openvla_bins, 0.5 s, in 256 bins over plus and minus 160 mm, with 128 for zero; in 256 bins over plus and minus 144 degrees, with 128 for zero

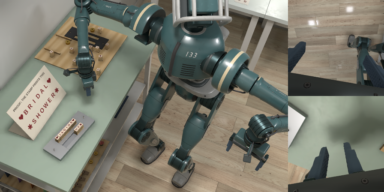R -270 -26 1738, -5 62 79, -31 -76 57, 30. L 359 222 1311, -5 61 79, -78 -52 35, 110. Base. Camera 1456, 5 -61 -79

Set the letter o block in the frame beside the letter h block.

148 50 198 127 143 148 70 128 128 128 128 128 128 255 128 128 128
